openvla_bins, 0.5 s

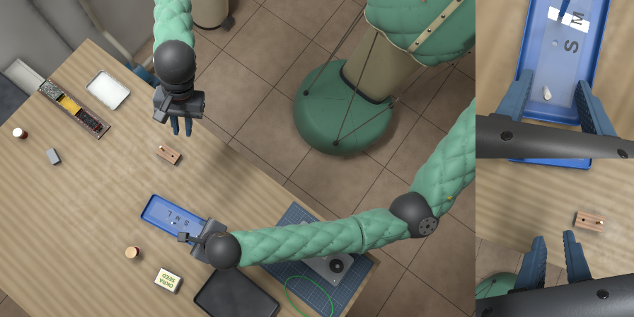R -139 -71 853, -6 59 80, -99 -12 1, 20. L -116 221 1006, -39 -1 92, 46 -87 19, 48. Camera 1913, 1 -21 -98

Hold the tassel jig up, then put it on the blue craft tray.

128 128 128 128 128 128 47 129 126 113 128 128 128 124
